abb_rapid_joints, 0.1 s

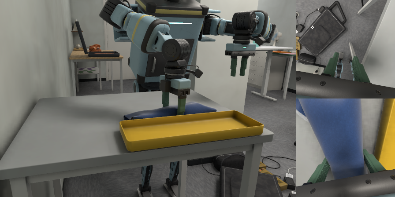R joints 120 25 -125 66 -70 65 116, 613 -242 16, 0 -2 -100, 99 15 0, 76. L joints 104 26 -78 93 82 -98 62, 514 105 116, 1 0 -100, -6 -100 0, 34. Torso joints 445. Base. Camera 1261 -575 275, -90 34 -28, 35 94 1
T_ROB_R: MoveAbsJ [120.0,25.3,-125.4,66.2,-69.9,64.8,115.8], vmax, fine, tool0;
T_ROB_R: g_MoveTo 76.3;
T_ROB_L: MoveAbsJ [103.5,25.9,-77.8,93.2,82.3,-98.5,62.5], vmax, fine, tool0;
T_ROB_L: g_MoveTo 34.0;
Set_torso [444.9];
Set_base [0.0,0.0,0.0];

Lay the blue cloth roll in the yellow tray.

T_ROB_R: MoveAbsJ [120.9,27.8,-126.0,68.3,-70.4,64.5,117.2], vmax, fine, tool0;
T_ROB_R: g_MoveTo 66.6;
T_ROB_L: MoveAbsJ [103.6,25.9,-77.8,93.2,82.3,-98.5,62.5], vmax, fine, tool0;
Set_base [-0.8,0.0,1.4];
